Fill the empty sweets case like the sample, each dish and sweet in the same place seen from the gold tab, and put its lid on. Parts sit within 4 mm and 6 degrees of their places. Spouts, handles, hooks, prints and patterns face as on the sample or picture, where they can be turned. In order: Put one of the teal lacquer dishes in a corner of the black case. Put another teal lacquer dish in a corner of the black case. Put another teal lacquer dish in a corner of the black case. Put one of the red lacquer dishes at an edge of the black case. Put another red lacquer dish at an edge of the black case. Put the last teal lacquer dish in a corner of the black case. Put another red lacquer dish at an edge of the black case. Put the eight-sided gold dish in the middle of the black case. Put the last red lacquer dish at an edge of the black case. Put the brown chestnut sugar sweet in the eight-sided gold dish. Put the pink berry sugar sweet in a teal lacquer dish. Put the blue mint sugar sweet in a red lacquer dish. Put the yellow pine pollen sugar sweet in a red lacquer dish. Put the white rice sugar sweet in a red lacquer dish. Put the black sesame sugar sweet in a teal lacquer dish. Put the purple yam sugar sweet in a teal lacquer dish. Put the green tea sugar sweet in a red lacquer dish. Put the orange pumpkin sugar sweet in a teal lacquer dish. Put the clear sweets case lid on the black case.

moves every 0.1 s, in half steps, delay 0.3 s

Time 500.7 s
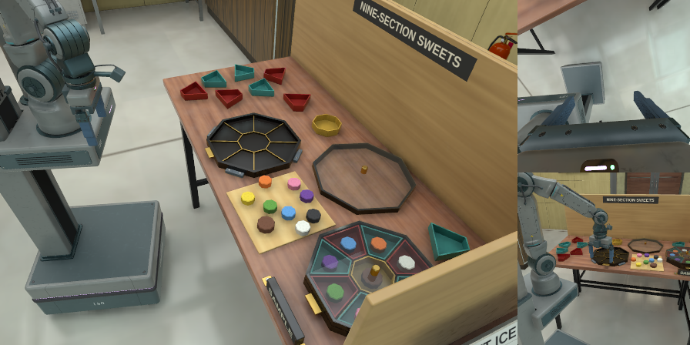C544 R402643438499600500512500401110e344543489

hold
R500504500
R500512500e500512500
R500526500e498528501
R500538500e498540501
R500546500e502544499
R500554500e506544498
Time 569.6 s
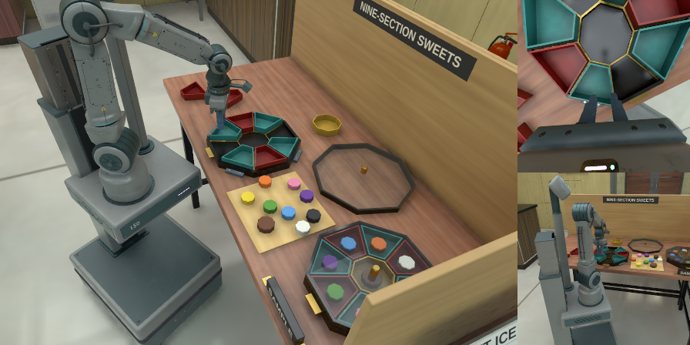C544 R474681496500600500493500400025e402583465

R462500603501532502500
R463500605501534502500
R462500603500534500500
R462500603500534500500
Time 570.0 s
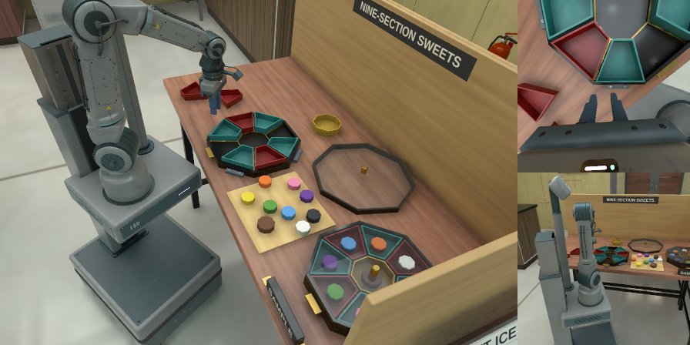C544 R467679517500600499468499405025e406583467

R463500605503534500500
R463500605503534500500
R463502600500532500500
R465508594500532500500
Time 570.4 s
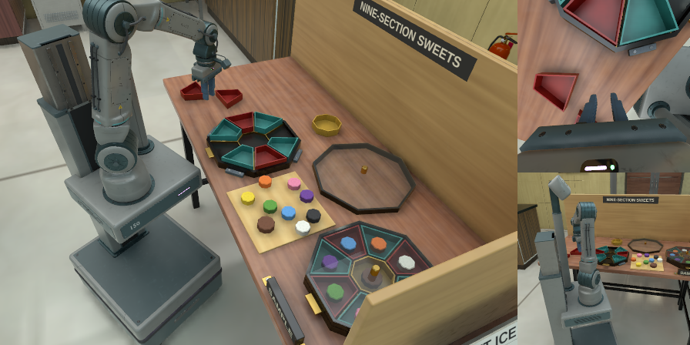C544 R460679539500600499446499416025e417585471

R471516582501532502500
R477522567501532502500
R483526550500526500500
R488526531502518499500
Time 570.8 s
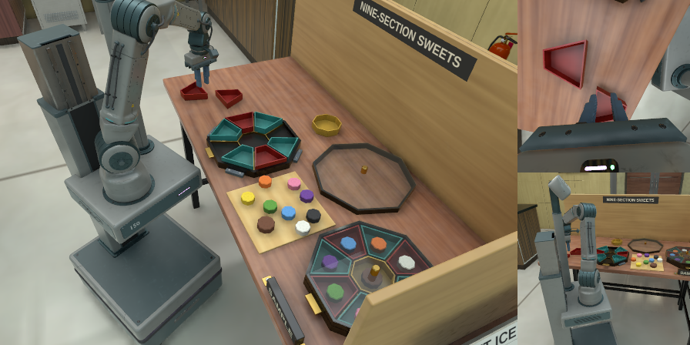C544 R452680560500600499428499431025e428589482

R493518518502510499500
R496508508
hold
R500500500
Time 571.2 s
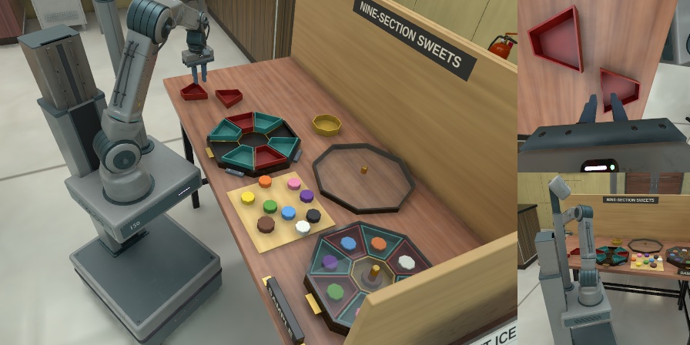C544 R449685571500600499416499446025e432594491

R500498500
hold
hold
R504512495
R508524491500502500500
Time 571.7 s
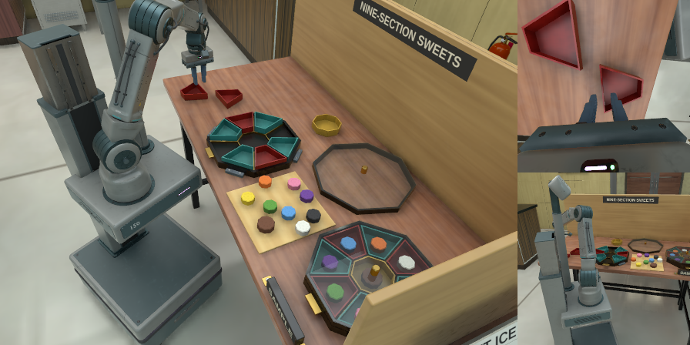C544 R448686573500600500415500447025e433594493

R508528491
R504526495
R502520499
R500512500
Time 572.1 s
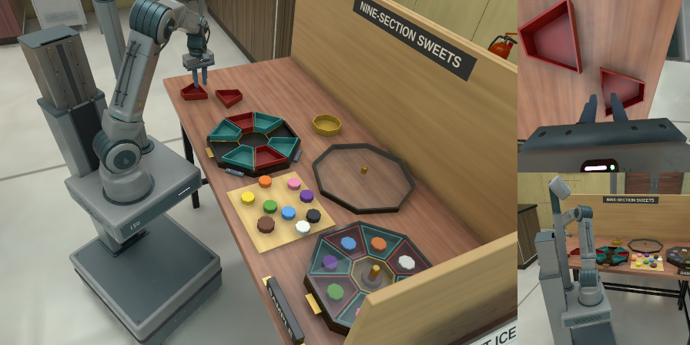C544 R449689572500600500415500448025e433595493

R500504500
hold
R500500500501500502475
hold
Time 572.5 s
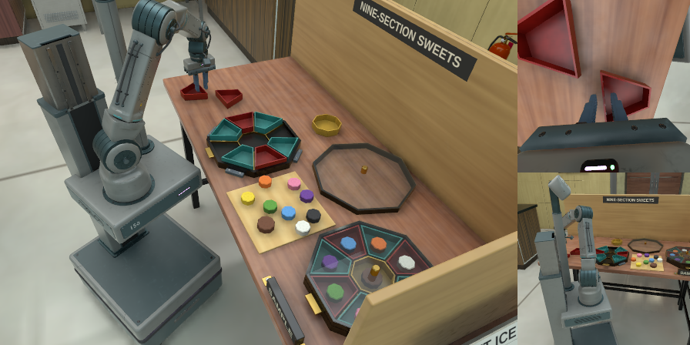C544 R449693571500600499415500448025e435595494

R500500500500500500500
hold
hold
hold
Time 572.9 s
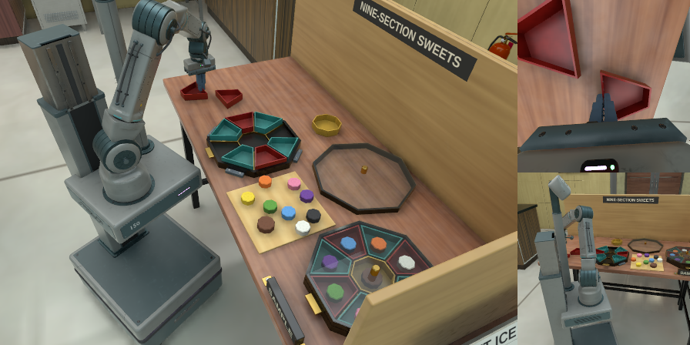C544 R449693571499600500415499448002e435596494

R500476500
R502454499
R507444492
R516452485500502500500
R532462473
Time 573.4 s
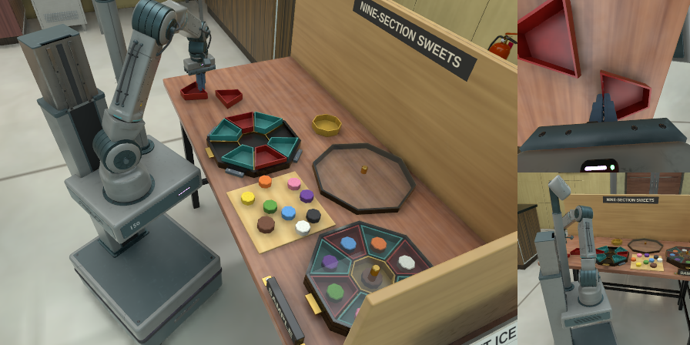C544 R450691571499600500415499448002e434595493

R548472461500502500500
R563480451500504500500
R571488442
R579494436500504500500
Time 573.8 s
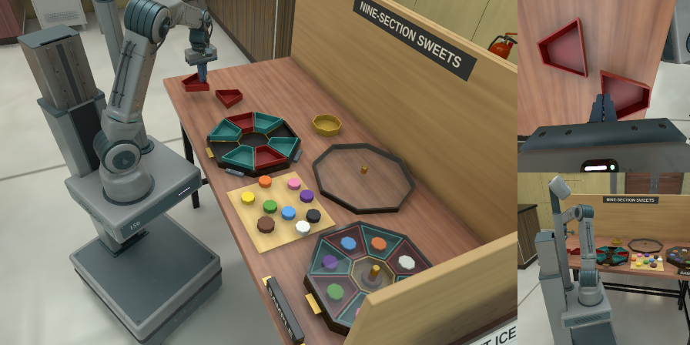C544 R453681568500600500414500449002e431592488

R584498432500504500500
R586500431499504498500
R586500431499504498500
R586498431500504500500
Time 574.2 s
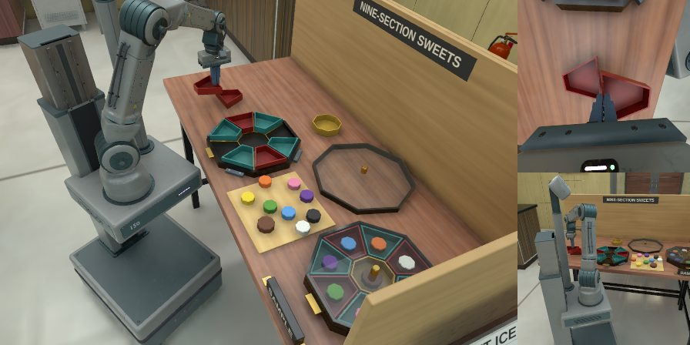C544 R465678558500600500413500450002e432590482

R586500431500504500500
R584500432
R584500432499504498500
R587498433e538514477
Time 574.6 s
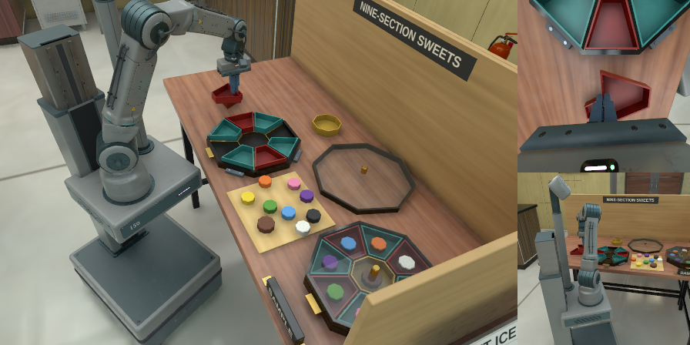C544 R486678542500600500412500453002e435591476

R586500431500504500500
R586500431500504500500
R583500433500504500500
R579502436
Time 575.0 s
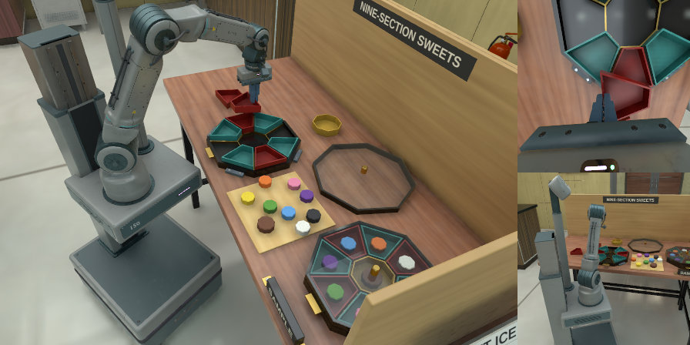C544 R504678528500600500410500455002e441593472

R573504441499504498500
R561506452499504498500
R548508461
R532508473500502500500
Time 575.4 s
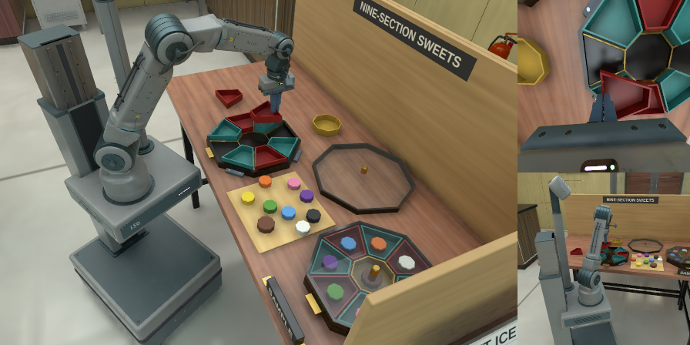C544 R521678513499600500409500458002e450597468

R518506484
R508506494
R502506499
R500504500
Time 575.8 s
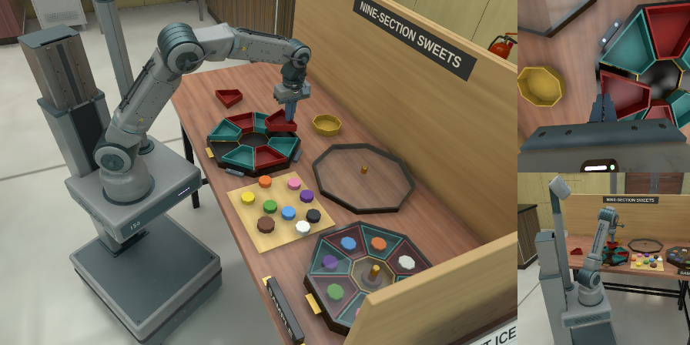C544 R532680505500600500408500460002e456601466

hold
hold
R499518498500502500500
R498536497
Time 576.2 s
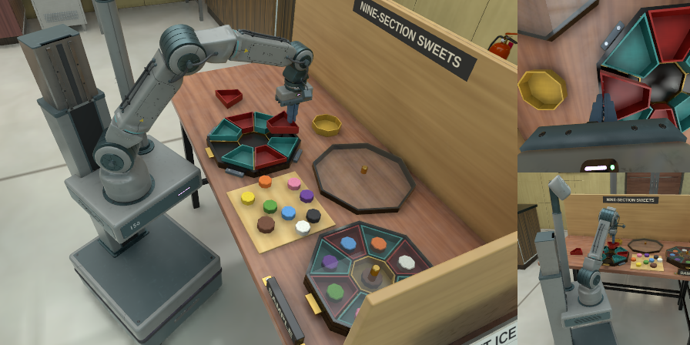C544 R533681504500600500408500460002e457601465

R500540497
R502532499
R500522500
R498516501
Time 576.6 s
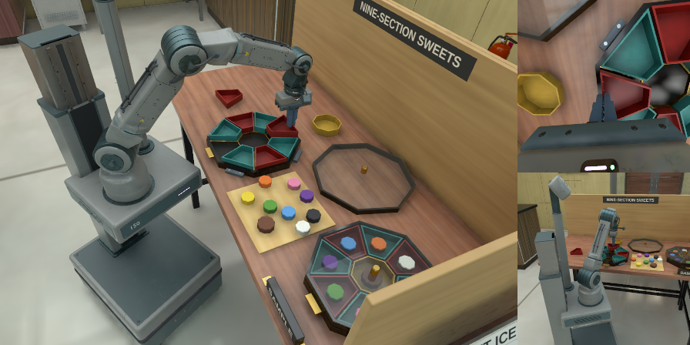C544 R533686504500600500408500461002e457602465

hold
R499504498
hold
hold
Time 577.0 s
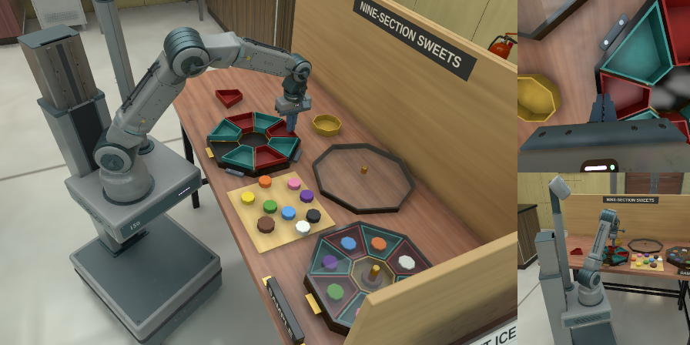C544 R533690504500600500408500461002e459603466

R500500500500500500500
hold
hold
hold
R500500500500500500513
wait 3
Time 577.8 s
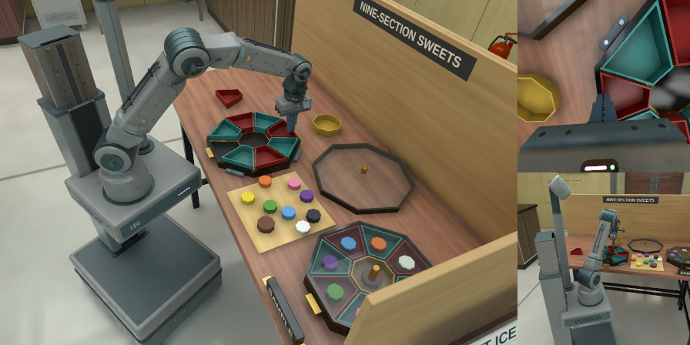C544 R533690504500600500408500461002e459603465

R500490500
R499468498
R503456500
R511464504500502500500
R522480509500504500510
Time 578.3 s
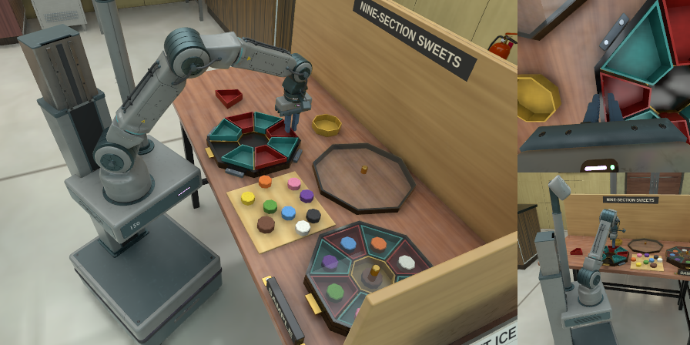C544 R533690504500600500408500461015e459603465

R536488515500504500500
R550494520500506500500
R563500528500506500500
R566506528499506498500
